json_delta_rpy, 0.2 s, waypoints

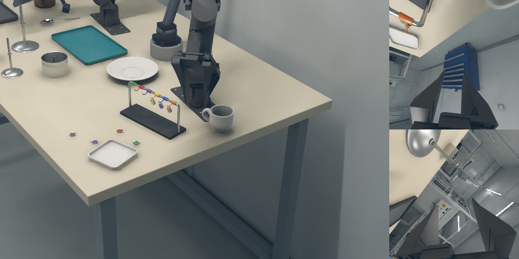R 351 -307 947, 96 24 -17, -9 79 60, 75. L 183 500 959, 44 52 -73, -71 70 8, 41. Camera 837 1608 1696, -43 -73 -53, -87 49 3

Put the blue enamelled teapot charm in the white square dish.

{"left": {"position": {"x": 29.7, "y": -37.9, "z": 17.1}, "rotation": {"roll": -9.7, "pitch": 10.1, "yaw": -10.9}, "grip": 0.35}}
